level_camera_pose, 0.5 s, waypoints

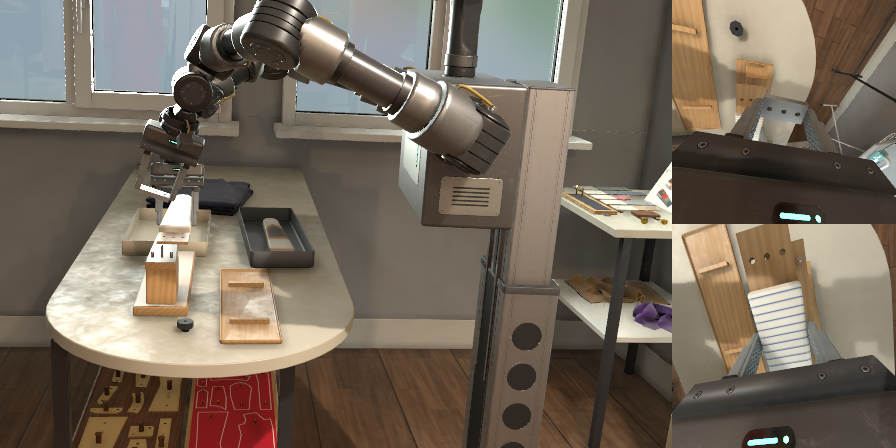R -318 447 1655, 5 94 -34, -99 0 -13, 61. L -326 342 1496, -33 94 8, -94 -32 -14, 57. Base. Camera 614, 1 25 97, 100 -6 0
R421612664505594466401500487061 L418586624467594508406468486057 B500500500

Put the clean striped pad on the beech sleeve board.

R415612663504594466401500487050 L418585624467594508406468486047
